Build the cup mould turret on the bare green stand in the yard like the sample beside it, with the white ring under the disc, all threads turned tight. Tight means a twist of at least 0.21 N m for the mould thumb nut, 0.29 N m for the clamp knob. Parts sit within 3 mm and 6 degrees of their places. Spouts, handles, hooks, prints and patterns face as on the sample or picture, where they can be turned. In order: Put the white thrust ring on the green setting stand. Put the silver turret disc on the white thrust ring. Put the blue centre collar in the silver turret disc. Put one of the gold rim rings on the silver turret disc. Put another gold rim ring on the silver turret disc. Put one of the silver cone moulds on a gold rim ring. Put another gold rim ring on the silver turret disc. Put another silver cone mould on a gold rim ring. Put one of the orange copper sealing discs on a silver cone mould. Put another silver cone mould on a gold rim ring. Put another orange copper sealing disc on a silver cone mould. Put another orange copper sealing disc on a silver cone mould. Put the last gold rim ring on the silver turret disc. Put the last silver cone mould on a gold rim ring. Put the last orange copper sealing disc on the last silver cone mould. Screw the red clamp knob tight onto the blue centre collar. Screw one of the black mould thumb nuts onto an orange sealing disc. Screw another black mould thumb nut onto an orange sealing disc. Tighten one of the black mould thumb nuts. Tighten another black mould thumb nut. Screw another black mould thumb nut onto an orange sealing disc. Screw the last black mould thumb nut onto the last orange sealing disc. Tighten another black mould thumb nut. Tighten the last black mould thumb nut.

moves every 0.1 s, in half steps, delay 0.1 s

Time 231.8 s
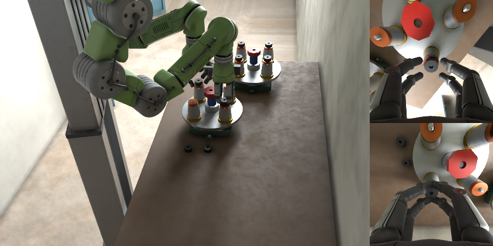C539 R515706528500600500518500598000t519496645i518504645m482505645r482496645e457665481 L491707563500600499411500454035t518525647i518475647m482475646r482525646e421671584

L491498502501456502500
L494498500501480502500
hold
hold
hold
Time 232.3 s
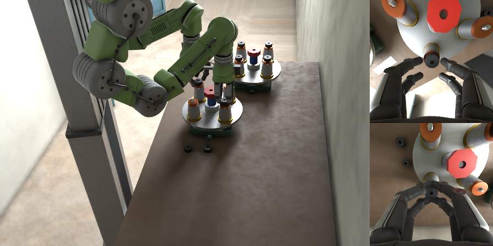C539 R515706528500600500519500598000t519496645i518504645m482505645r482496645e457665481 L490707564500600500428500430035t518525647i518475647m482475646r482525646e421671584

Rt499504498i500492496m500492496r500508496 L501500502500522500500t500494500i500505500m500504500r500495500
R499496498502498499500t499498500i500500499m500500499r500500499 L503500503500544500500
R499496498502496499500t499490502i500509501m500509501r500491501 L505500503500550500500t500494500i500505500m500504500r500495500
R499496498500490500500t499488501i500512501m500512501r500488501 L504500502499544498500t500494500i500505500m500504500r500495500
R500498500500470500500t499488501i500513501m500512501r500487501 L504498502499526498500t500499500i500501500m500504500r500495500
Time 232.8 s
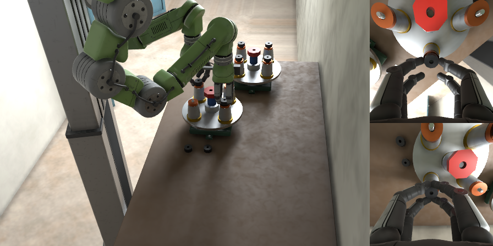C539 R515706528500600500515500599007t518487646i518510646m482511646r482489646e457665481 L491707564500600500411500455025t518520647i518479647m482479646r482520646e421670583

R497500500500448500500t500494501i500511501m500507501r500492501 L501500502500512500500m500504500r500495500
R497502500500420500500t500499501i500504501m500502501r500497501 L500500500m500504500r500495500
R499500498500400500500t500501500i500500501r500501500 Lm500504500r500495500
R500500500500388500500i500498500m500499500r500501500 Lm500504500r500495500
R499500498500386500500 L500500500502502499500m500504500r500495500
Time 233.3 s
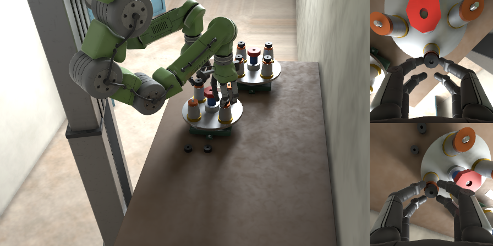C539 R515706528500600500447500585020t518483647i518518647m482517647r482483647e456662481 L491707564500600500408500460026t518520647i518479647m482485646r482512647e421670583

R499500498499386498500 Lm500504500r500495500
R497498500499388498500 Lm500504500r500495500
R498498501500388500500 Lm500504500r500495500
R500498500500386500500e497476497 Lm500504500r500496500
R500500500500386500500 L500500500500502500500m500504500
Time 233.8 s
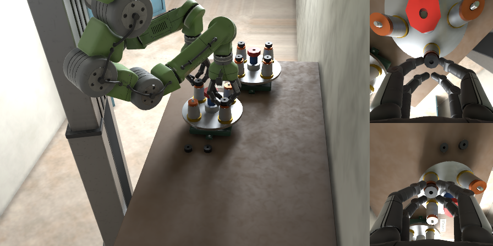C539 R514706528500600500400500501019t518483646i518517647m482517647r482483647e456657480 L491707564500600500408500461026t518520647i518479647m482490646r482506647e421670583

R500500500500386500500e499490498 L500498500500506500500m500505500
R499500498500388500500e499504498 L504500502500528500500m500505500
R499498498502388499500 L507500502500554500500t500487495i500518493m500515492r500483491
R500500500500386500500e499500498 L511500501500584500500t500475489i500533484m500530481r500468479e502496499
R500500500500386500500 L516498500500604500500t500467482i500543474m500539469r500459467
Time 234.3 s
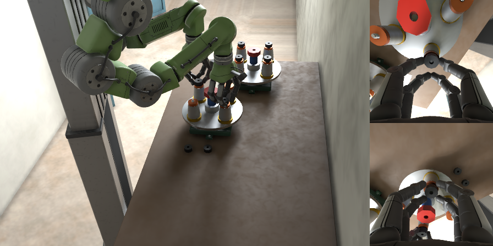C539 R514706528500600500445500416019t518483646i518517647m482517647r482483647e455655480 L493707565500600500400500495022t518518646i518480646m482494646r482504646e422669583

R500498500500386500500 L517498495500616500500t500469483r500460468
R499498498500386500500e499502498 L517498493500618500500i500543474m500538471
R497500500500386500500 L514498488500618500500
R499500498502388499500e500508500 L512498484500618500500
R499500498500394500500 L508498482500618500500
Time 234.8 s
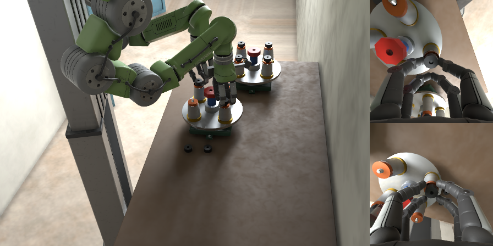C539 R514706528500600500541500409019t518483646i518517647m482517647r482483647e455655480 L497707563500600500444500583021t518517646i518481646m482494645r482504646e425665582

R500498500500404500500e500500500 L504498480500618500500e504490502
R499500498500430500500 L501498480500618500500
R499500498502458499500e500506500 L498498480500620500500e504496502
R499498498500482500500e499508498 L491498481500620500500e498486507
R499498498 L490498482500618500500e497490508
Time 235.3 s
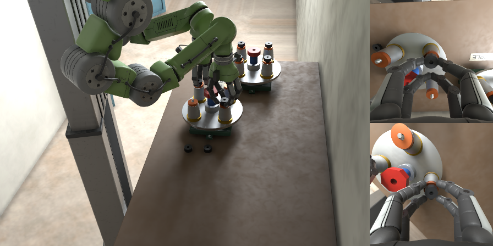C539 R514706528500600500582500443019t518483646i518517647m482517647r482483647e455656480 L497707558500600500544499590021t518517646i518481646m482494645r482504646e427662584

L487498485500618500500e494496508
L482498489500618500500e494504508
L481498493500618500500e491502508
L480498496500618500500e489500509
L479498500500620500500e487498509
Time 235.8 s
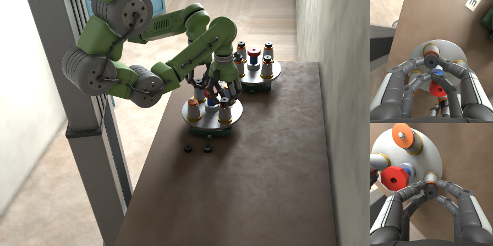C539 R515706527500600500582500443019t518483646i518517647m482517647r482483647e455656480 L494707556500600500600500508021t519518646i518481646m482494645r482504646e425662586

Re499494498 L479498503500618500500e487502509
L480498507500612500500e485502508
L484498509500602500500e487502506
L488498508502574499500e490500504
L491498505502546499500e494498502
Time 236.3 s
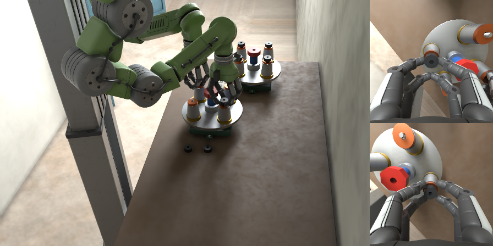C539 R515706527500600500582500443019t518483646i518517647m482517647r482483647e455656480 L490707557500600500569500428022t520518646i518481646m482494645r482504646e421662587

L494498502500522500500
hold
hold
hold
hold
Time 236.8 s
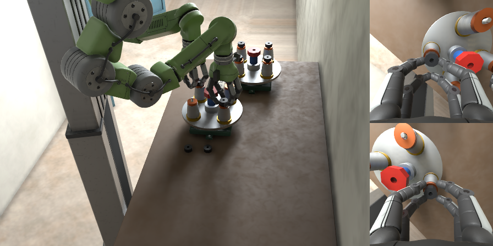C539 R515706527500600500582500443019t518483646i518517647m482517647r482483647e455656480 L489707557500600500562500421020t519518646i518481646m482494645r482504646e421662587

hold
hold
R496500498500516500500t500505500i500495500m500495500r500505500 L501498502t500482493i501526489m500523487r500475486
R494500500500532500500 L503498503500496500500t500498499i500503499m500503499r500497499
R494500500500538500500i500495500m500495500r500505500 L503498503502494499500t500501500i500499500m500499500r500501500
R497500500500534500500t500505500i500495500m500495500r500506500 L503498503502490499500t500501500i500498500m500499500r500501500
